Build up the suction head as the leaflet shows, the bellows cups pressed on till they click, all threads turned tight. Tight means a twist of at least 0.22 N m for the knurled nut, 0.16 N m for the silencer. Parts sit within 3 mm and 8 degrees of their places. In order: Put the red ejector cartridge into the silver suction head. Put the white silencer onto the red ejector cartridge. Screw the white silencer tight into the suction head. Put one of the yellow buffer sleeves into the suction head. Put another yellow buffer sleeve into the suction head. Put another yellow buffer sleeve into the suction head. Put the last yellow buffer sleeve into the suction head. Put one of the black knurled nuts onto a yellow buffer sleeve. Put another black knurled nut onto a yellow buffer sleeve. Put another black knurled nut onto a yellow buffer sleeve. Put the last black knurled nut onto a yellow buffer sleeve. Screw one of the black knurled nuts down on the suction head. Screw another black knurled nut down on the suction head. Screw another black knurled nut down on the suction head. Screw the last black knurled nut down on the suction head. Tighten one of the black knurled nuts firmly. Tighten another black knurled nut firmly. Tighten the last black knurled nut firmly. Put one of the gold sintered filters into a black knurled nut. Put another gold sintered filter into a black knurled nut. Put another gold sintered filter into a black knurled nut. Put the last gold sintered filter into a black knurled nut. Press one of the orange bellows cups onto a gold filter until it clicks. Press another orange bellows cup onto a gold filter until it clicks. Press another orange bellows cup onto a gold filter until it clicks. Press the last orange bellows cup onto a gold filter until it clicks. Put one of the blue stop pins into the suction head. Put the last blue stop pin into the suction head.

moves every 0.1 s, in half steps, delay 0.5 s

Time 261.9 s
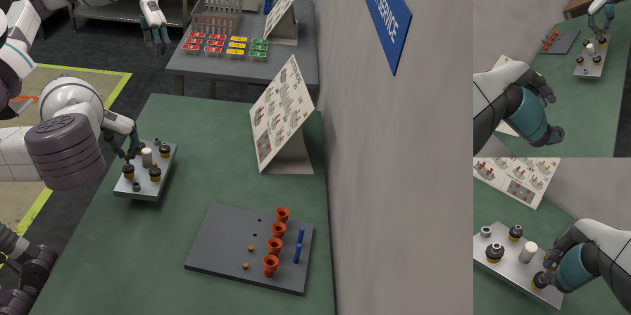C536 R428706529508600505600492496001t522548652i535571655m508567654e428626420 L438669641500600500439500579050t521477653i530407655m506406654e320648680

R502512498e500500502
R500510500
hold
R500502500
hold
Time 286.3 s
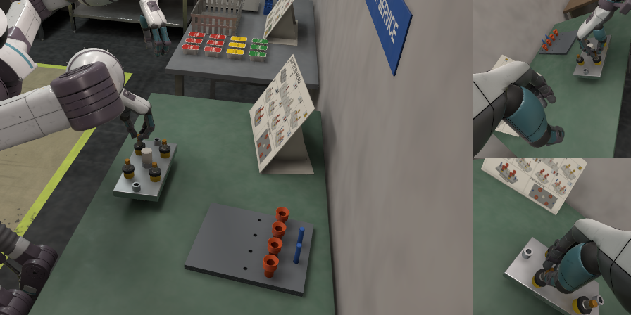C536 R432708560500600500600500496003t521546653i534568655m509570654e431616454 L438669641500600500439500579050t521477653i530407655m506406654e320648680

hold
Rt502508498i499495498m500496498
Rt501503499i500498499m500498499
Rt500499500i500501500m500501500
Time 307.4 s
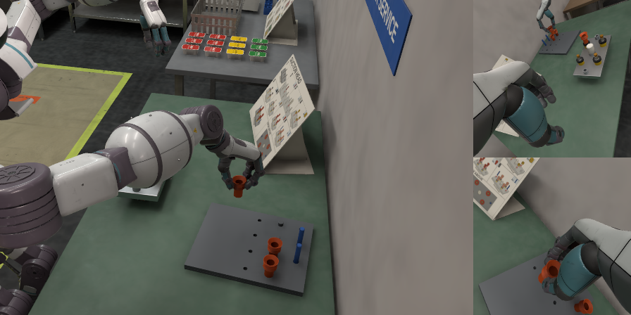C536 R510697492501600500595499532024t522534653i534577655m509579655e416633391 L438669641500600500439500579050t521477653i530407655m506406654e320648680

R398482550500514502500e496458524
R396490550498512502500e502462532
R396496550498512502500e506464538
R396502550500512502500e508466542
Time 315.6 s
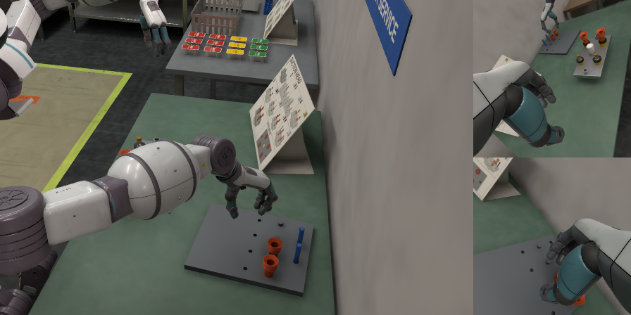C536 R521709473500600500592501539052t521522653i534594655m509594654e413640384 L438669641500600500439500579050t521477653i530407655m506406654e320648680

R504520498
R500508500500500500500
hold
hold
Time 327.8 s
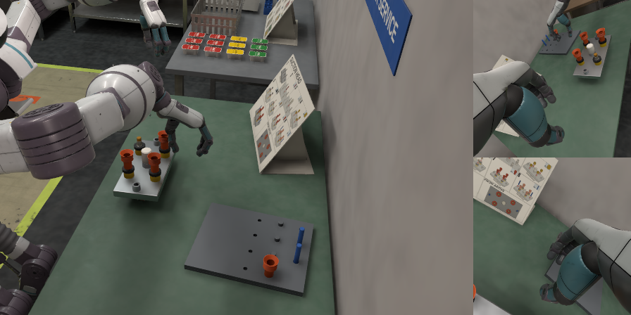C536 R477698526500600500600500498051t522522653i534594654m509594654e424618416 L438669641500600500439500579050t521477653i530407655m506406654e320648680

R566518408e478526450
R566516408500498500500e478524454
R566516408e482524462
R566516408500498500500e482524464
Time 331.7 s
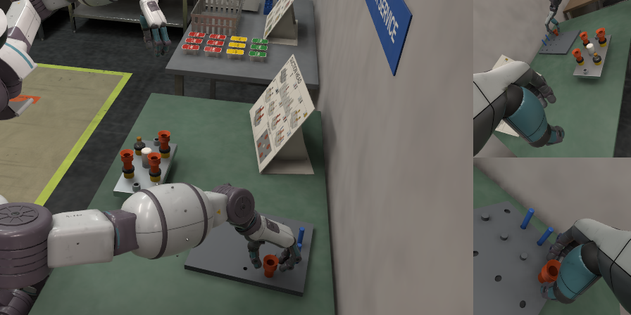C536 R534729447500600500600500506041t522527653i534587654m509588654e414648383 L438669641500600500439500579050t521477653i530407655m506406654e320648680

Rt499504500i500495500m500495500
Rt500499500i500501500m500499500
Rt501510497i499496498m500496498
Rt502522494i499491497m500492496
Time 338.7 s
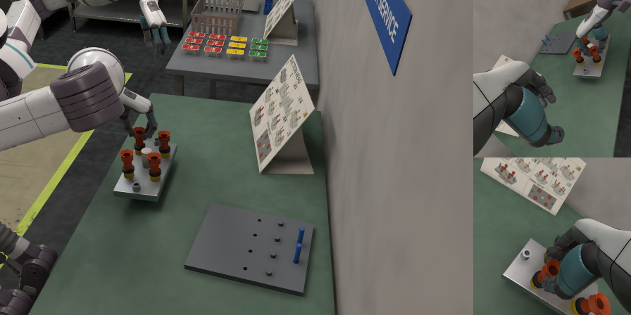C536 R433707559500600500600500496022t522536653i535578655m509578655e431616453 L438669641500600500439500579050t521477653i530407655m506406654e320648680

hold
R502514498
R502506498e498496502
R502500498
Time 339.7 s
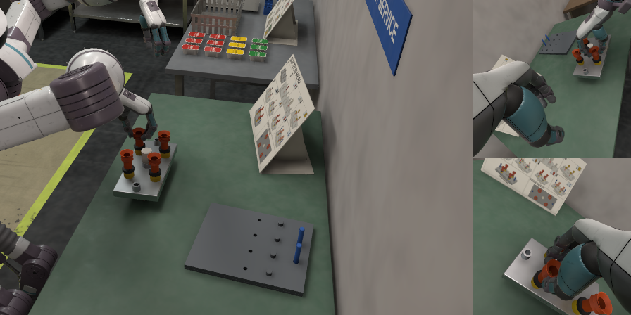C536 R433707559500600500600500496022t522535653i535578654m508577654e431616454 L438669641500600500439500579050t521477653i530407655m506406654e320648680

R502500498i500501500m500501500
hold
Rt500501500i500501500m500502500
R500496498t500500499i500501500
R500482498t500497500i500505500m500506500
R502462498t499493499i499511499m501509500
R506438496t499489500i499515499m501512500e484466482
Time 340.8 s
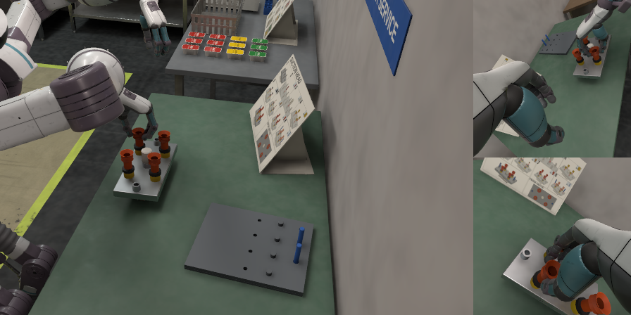C536 R433706559500600500600500496030t523530653i535581655m508581654e431616453 L438669641500600500439500579050t521477653i530407655m506406654e320648680

R598512430500498500500e496524420
R598512434e494522426
R594512436500498500500e494526428
R594512436500498500500e494528436
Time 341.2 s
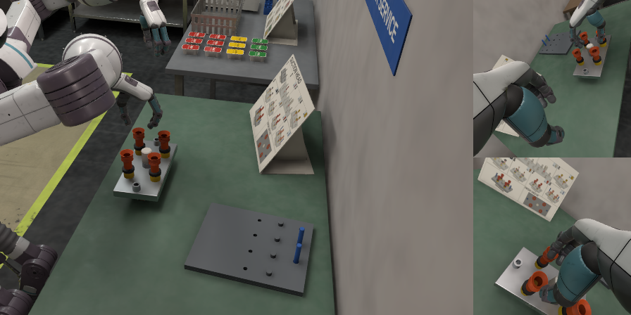C536 R439694555501600500600499496055t521519653i534595654m509594654e428611443 L437669641500600500439500579050t521477653i530407655m506406654e320648680

R594514434e494530442
R596514432500498498500e492528444
R596514432e492528448
R594512434500498498500e492526454
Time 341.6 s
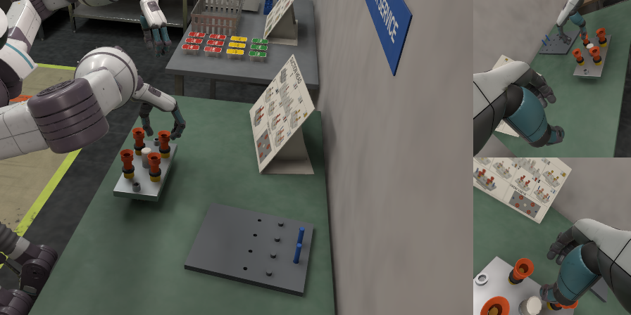C536 R456696543500600500600500497052t521522653i534594655m509594654e427614431 L438669641500600500439500579050t521477653i530407655m506406654e320648680

R594512436e494528460
R594512436e494526464
R596512434502498498500e496526470
R596512434e496526472
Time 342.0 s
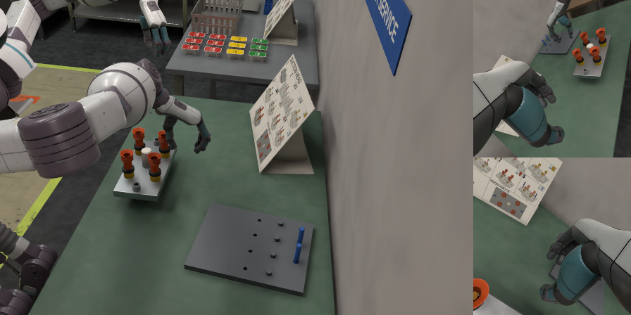C536 R478699529499600500600501499051t521522653i534594655m509594654e425622417 L438669641500600500439500579050t521477653i530407655m506406654e320648680

R594514434500498498500e500526482
R594514434e502528486
R594512436500498498500e504530490
R594512436e506532494
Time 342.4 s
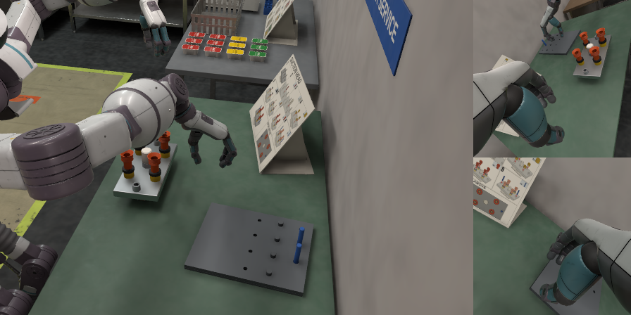C536 R495701517499600499600501500051t521522653i534594655m509594654e425626411 L438669641500600500439500579050t521477653i530407655m506406654e320648680

R594512436e508532500
R596512436500498498500e510526508
R596512436e514530514
R594512438500498498500e516532520
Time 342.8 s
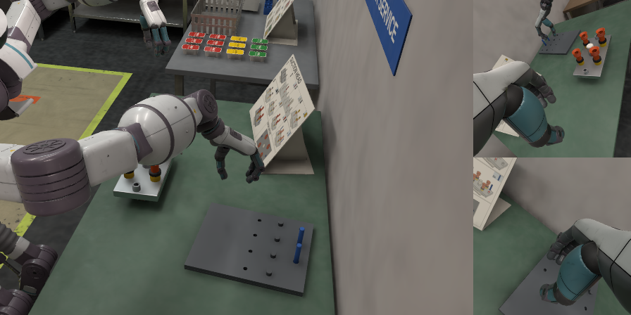C536 R514704504500600499600500502051t521522653i534594655m509594654e425631407 L438669641500600500439500579050t521477653i530407655m506406654e320648680

R590514440e520536526
R580520446500498498500e518538526
R568524456e516536526
R542532474e510528518
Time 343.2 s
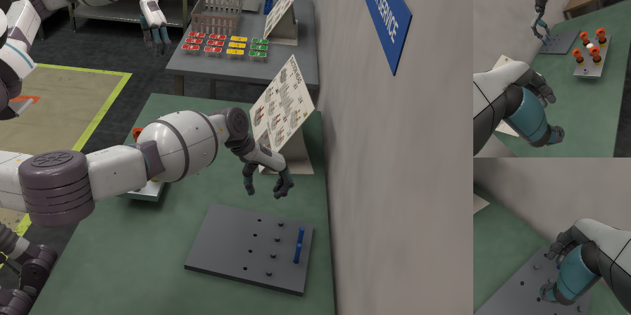C536 R533706491499600500600501503051t521522653i534594655m509594654e426637407 L438669641500600500439500579050t521477653i530407655m506406654e320648680

R520530490
R506516500
hold
hold
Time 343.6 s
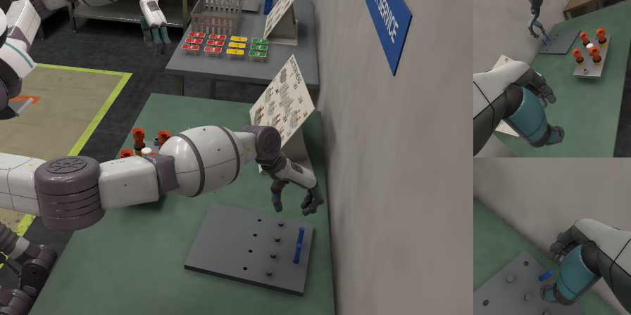C536 R551709478499600500600501504051t521522653i534594655m509594654e430644412 L438668641500600500439500579050t521477653i530407655m506406654e320647680

hold
hold
R500502500t500503500i500496500m500497500
Rt500506500i500492500m500493500
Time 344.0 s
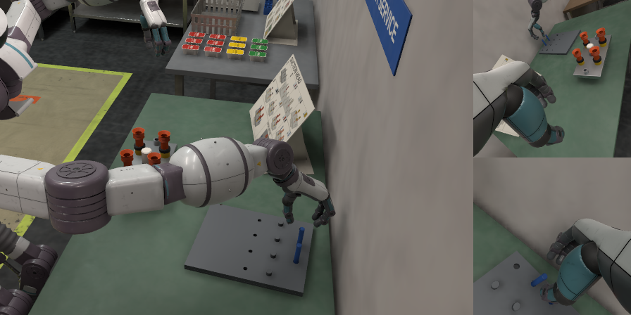C536 R557715474500600500600500505051t521522653i534594655m509594654e432649415 L438669641500600500439500579050t521477653i530407655m506406654e320647680

Rt500509500i500489500m500490500
Rt500511500i500494500m500489500
Ri500494500m500495500
Rt500502500m500496500
Rt500502500
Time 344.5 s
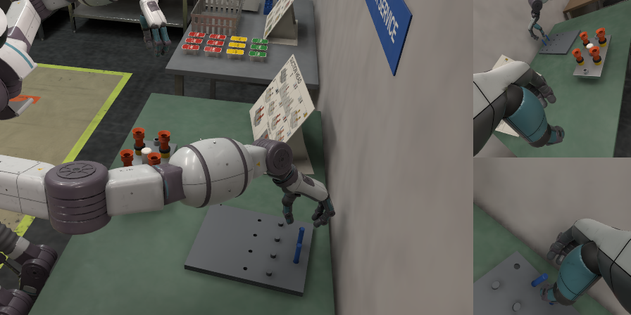C536 R557715475500600499600500504051t521522653i534593655m509594654e432649415 L438669641500600500439500579050t521477653i530407655m506406654e320647680

R500504500t500503499i500497499m500497499
R498514500502498500500t500499500i500499500m500499500
R498526498t500499500i500499500
R500536498t500504499i500497499m500498499
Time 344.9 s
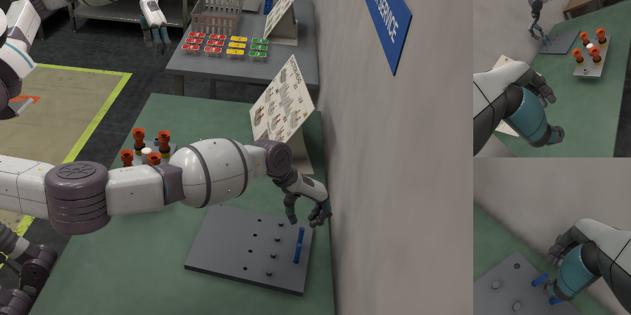C536 R557715475500600500600500504029t522533653i534583655m509582654e432649415 L438669641500600500439500579050t521477653i530407655m506406654e320647680

R500540500t500500501i500501500m500501500
R500538500t500501500i500500499m500499500
R500528500t500503500i500499500m500498500
R500516500t499500500i500501500m500501500
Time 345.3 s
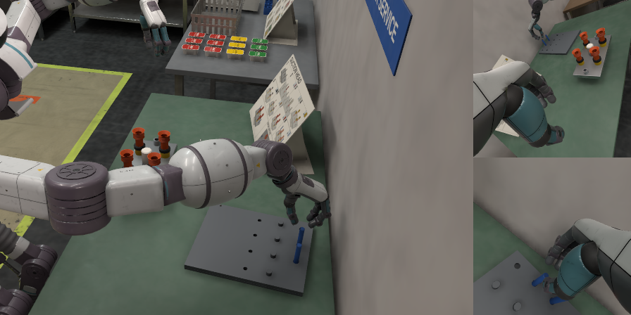C536 R557716475500600500600500505024t522536653i534580654m509580654e432650415 L438669641500600500439500579050t521477653i530407655m506406654e320647680

Rt500499500e502494504
Rm500502501
Rt500499500
hold
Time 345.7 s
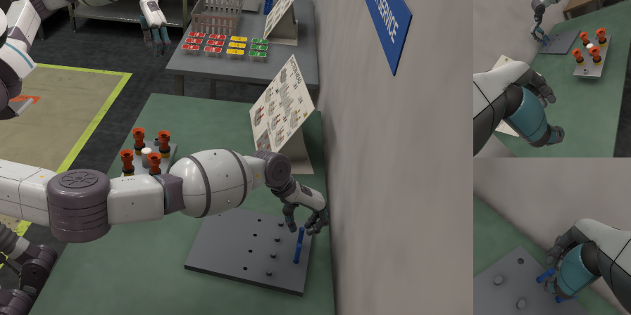C536 R557724474500600500600500505024t522536653i534579654m509580654e432654414 L438669641500600500439500579050t521477653i530407655m506406654e320648680

hold
Rt500501500i500499500m500498499
Rt500504500i500496500m500494499
Rm500495500
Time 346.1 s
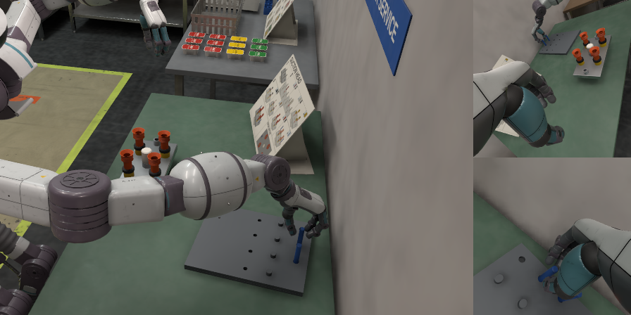C536 R557725474500600500600500505024t521536653i534580654m509580654e432654415 L438668641500600500439500579050t521477653i530407655m506406654e320647680

R500502500t500504500i500496500m500496500
Rt500503500i500496500m500496500
Rt500503500i500496500m500495500
Rt500503500i500496500
Rt500503500i500496500m500496500
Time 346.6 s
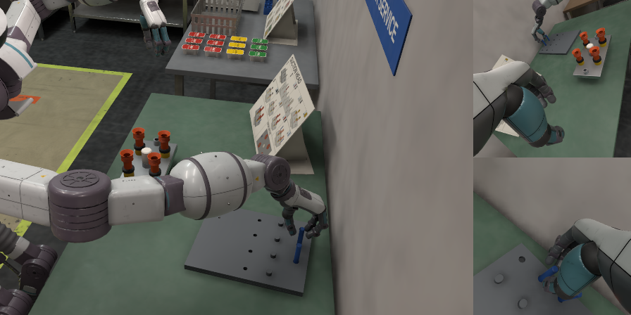C536 R557726474500600500600500505020t521537653i534578654m509577654e432654415 L438669641500600500439500579050t521477653i530407655m506406654e320647680

Rt500503500i500496500m500495500
Rt500504500i500495500m500495500
Rt500499500i500495500m501500500
Rt500501500i500499500m500499500
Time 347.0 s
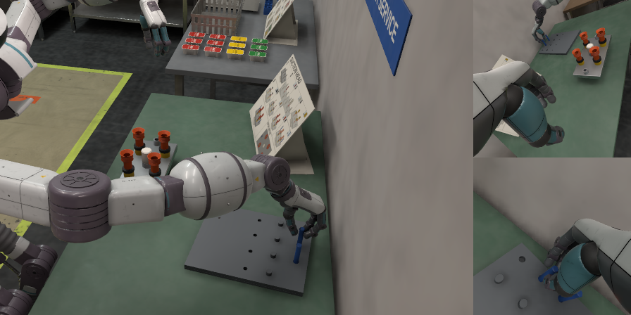C536 R557726474500600500600500505012t522541653i534574654m509573654e432654415 L438669641500600500439500579050t521477653i530407655m506406654e320647680

Rt500507498i499498499m500496498
R500498500t501513496i499497498m499494497
R498484500i499496498m499494497
R496466502t501512496i499495498m499494497
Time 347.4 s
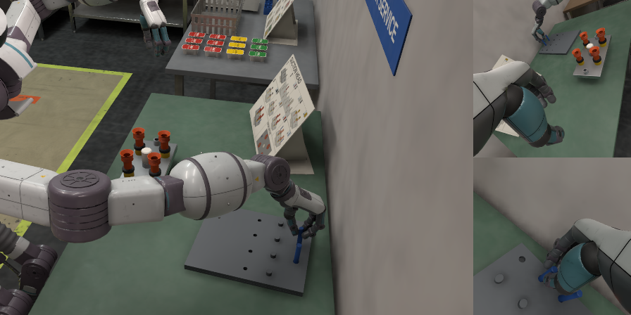C536 R557726474500600500600500505005t522543653i534570655m509568655e432654415 L438669641500600500439500579050t521477653i530407655m506406654e320647680

R480446508t500511497
R458440514500502500500t500510497
R426450524500504500500e474448454
R402468530500504502500t500512497i499494498m500493497e468450448
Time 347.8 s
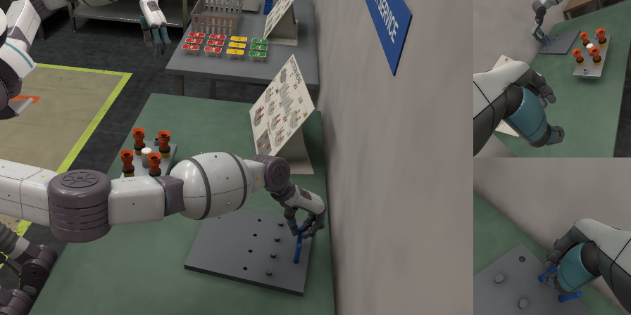C536 R557726474500600500600500505004t522544653i534568655m509567655e432654415 L438669641500600500439500579050t521477653i530407655m506406654e320647680

R390478536500504502500t501513496i498493498m500492497e468456450
R388480536500504502500t501515495i498492497m500492496e470462456
R390478538500506502500e470462462
R388480536m499492496e474464470
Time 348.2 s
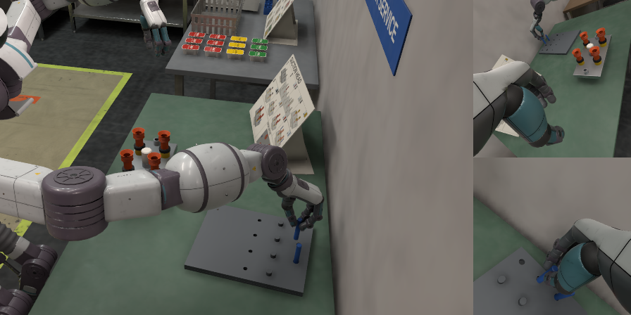C536 R553717476501600500600499505002t522545653i534568654m509567654e430649411 L438669641500600500439500579050t521477653i530407655m506406654e320647680

R388482538500504504500e476470474
R388478536500504502500e478468480
R388482536500506502500e480470484
R390480538e484468492
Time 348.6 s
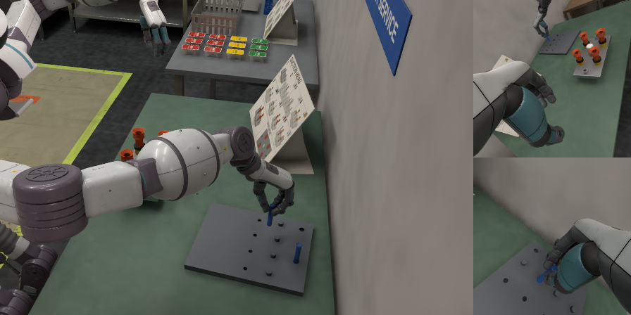C536 R532711482501600500600499502002t522546653i534568654m509567655e423639401 L438668641500600500439500579050t521477653i530407655m506406654e320648680

R390480540500504504500e488472496
R390480538500504504500e488470498
R388482536500506504500e490470502
R388480536498506502500e494468510
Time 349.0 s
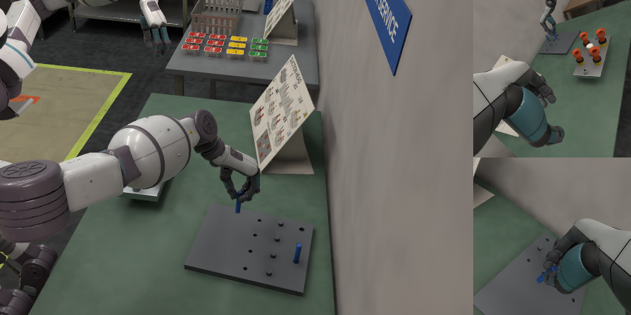C536 R510707490501600500600499498001t522546653i534568654m509567654e418633395 L438669641500600500439500579050t521477653i530407655m506406654e320648680

R388478538e496468514
R390478540498504502500e500466522
R390482538500504504500e500464526
R392480538500504502500
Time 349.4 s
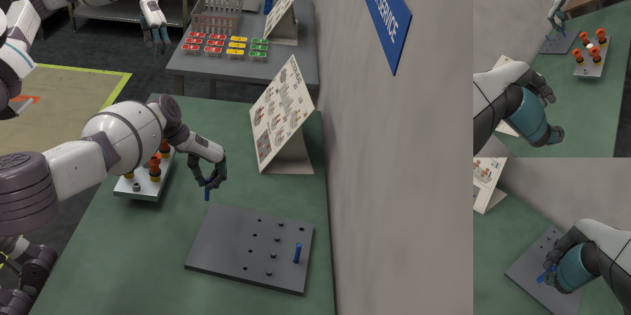C536 R488703497501600501600499495001t522546653i534568654m509567654e415627392 L438669641500600500439500579050t521477653i530407655m506406654e320648680

R398482534500504502500
R410484530498504502500e508472536
R432494526498504504500e508472534
R450506520
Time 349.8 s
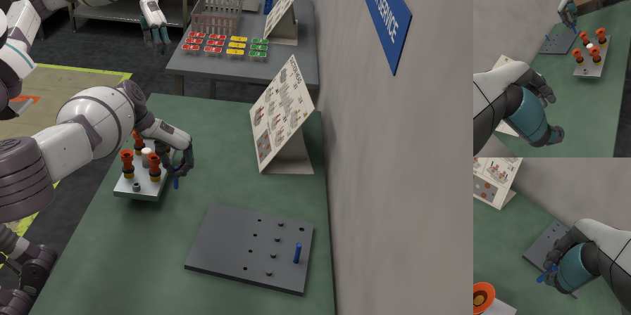C536 R465698504501600500600499491001t522546653i534568654m509567654e413621394 L438669641500600500439500579050t521477653i530407655m506406654e320648680

R470522512
R484532506t499509497i499495498m500494497
R494536502
R498534500
